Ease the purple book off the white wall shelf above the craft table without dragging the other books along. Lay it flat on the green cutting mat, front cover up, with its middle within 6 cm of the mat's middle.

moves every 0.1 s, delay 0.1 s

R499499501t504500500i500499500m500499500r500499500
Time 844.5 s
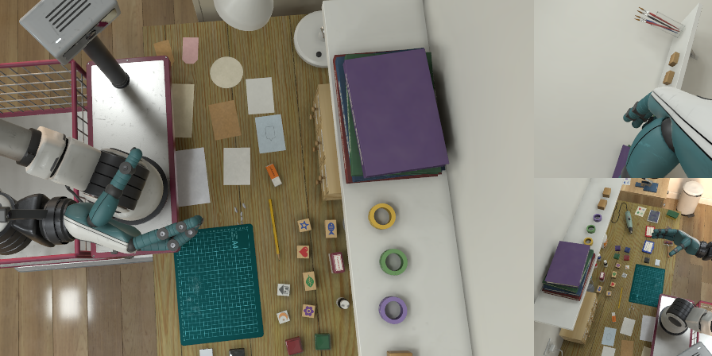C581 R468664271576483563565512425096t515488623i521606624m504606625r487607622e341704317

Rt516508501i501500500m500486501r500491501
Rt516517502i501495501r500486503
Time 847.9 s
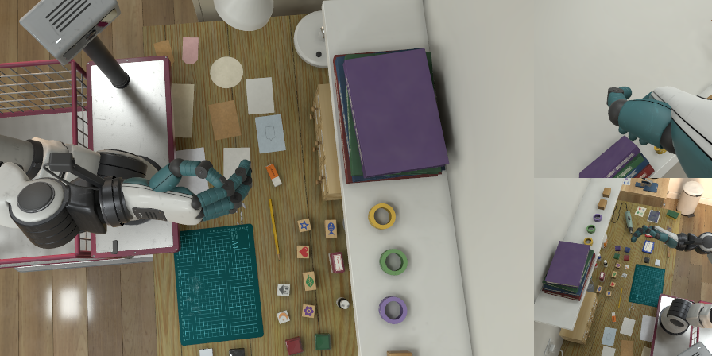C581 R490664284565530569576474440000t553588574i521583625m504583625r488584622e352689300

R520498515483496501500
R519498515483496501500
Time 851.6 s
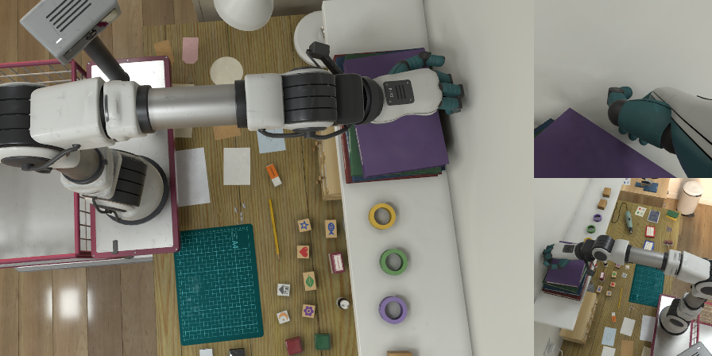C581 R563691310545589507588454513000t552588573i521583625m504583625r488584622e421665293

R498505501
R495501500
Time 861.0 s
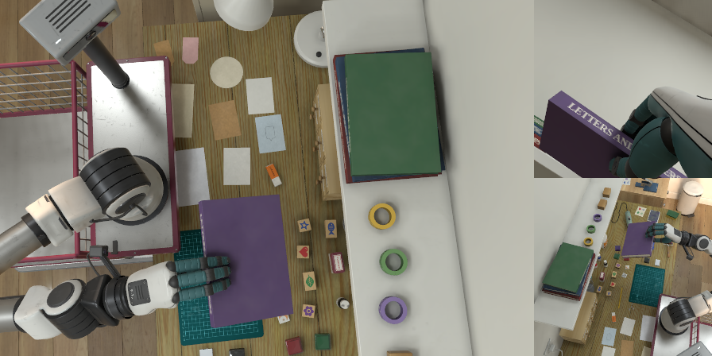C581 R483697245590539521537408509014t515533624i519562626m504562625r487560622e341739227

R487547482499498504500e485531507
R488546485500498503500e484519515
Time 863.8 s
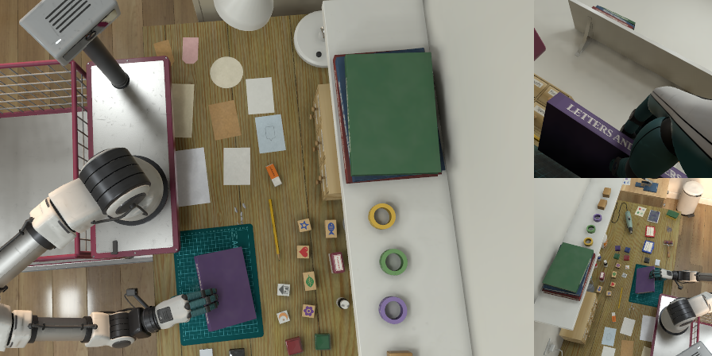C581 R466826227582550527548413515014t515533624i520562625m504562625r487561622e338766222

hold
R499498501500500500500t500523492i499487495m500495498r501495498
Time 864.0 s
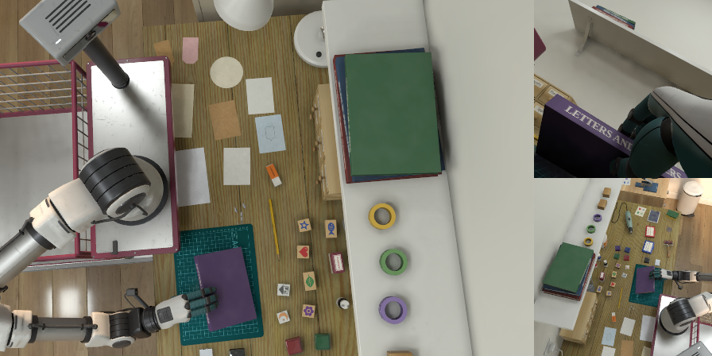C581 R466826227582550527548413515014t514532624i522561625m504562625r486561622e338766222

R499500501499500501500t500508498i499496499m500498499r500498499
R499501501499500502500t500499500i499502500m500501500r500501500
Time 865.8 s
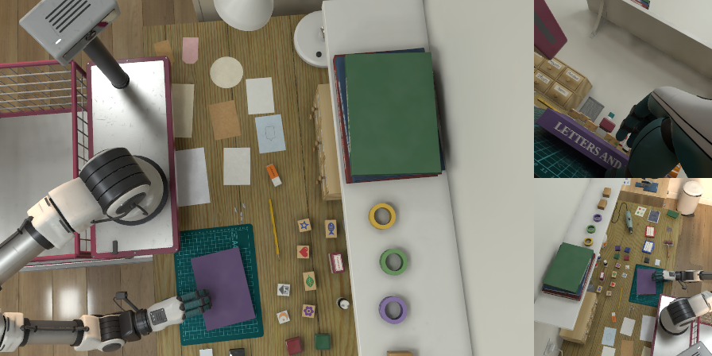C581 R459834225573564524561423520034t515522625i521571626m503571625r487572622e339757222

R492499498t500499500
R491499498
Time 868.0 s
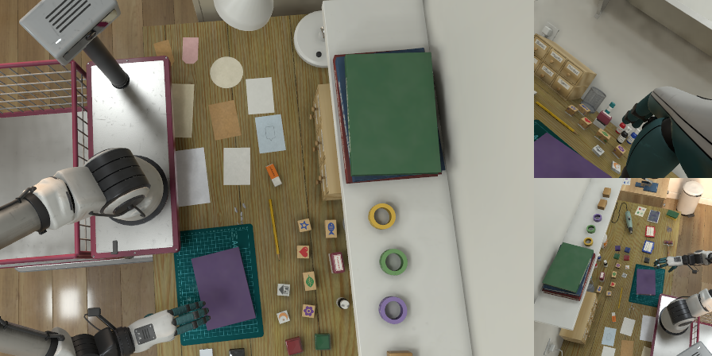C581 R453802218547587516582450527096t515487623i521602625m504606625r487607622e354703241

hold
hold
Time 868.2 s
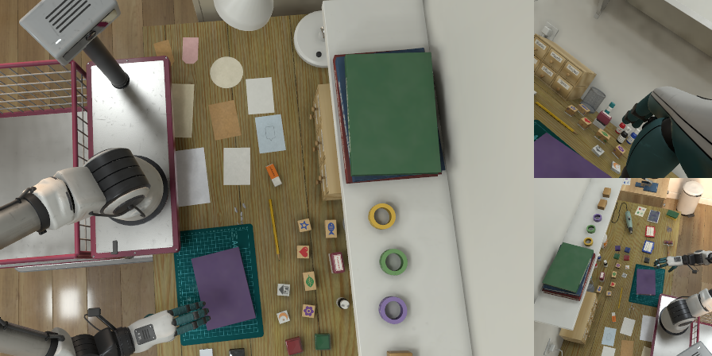C581 R453802218547587516582450527096t515487623i521602625m504606625r487607622e355703241

hold
hold
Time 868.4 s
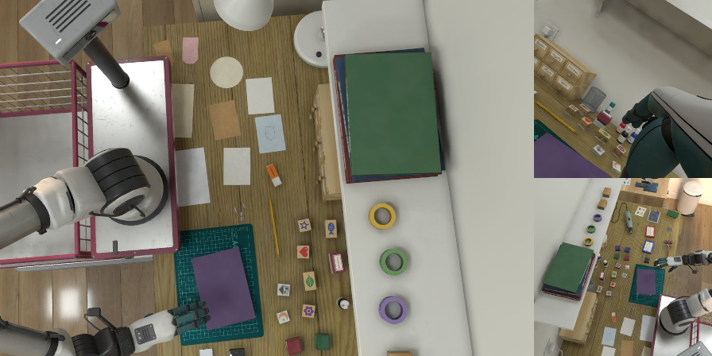C581 R453802218547587516582450527096t515487623i521602625m504606625r487607622e355703241

hold
hold
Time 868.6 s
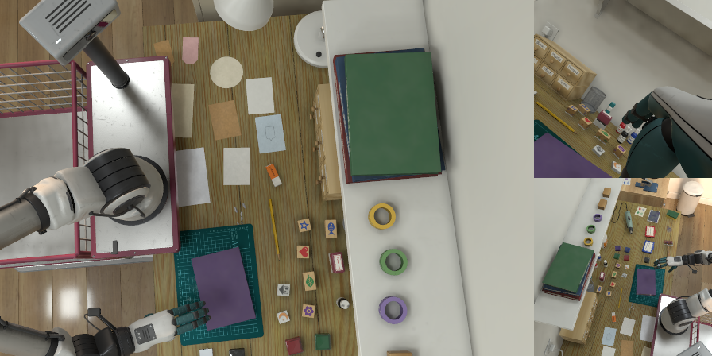C581 R453802218547587516582450527096t515487623i521602625m504606625r487607622e355703241

hold
hold
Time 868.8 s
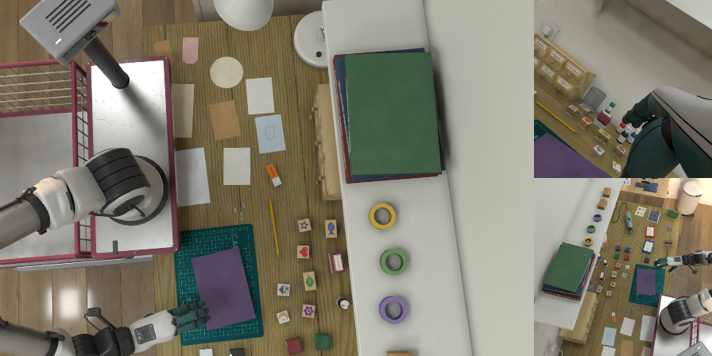C581 R453802218547587516582450527096t515487623i521602625m504606625r487607622e355703241

done
